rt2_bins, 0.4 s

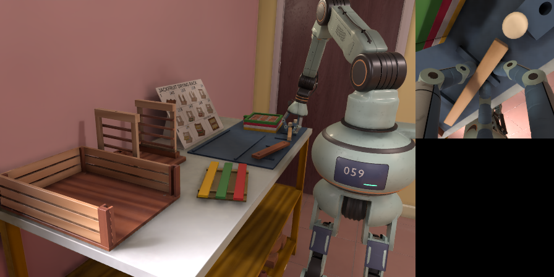R -429 -330 830, 4 -20 -98, -20 96 -20, 25, tips 0 -21 147, 17 11 147, -17 11 147. Base. Camera 1115 -7 1253, -85 -43 -30, -46 89 2

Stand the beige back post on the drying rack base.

0 128 128 128 128 128 128 253 128 143 116 108 116 110 148 116 109 128 128 128
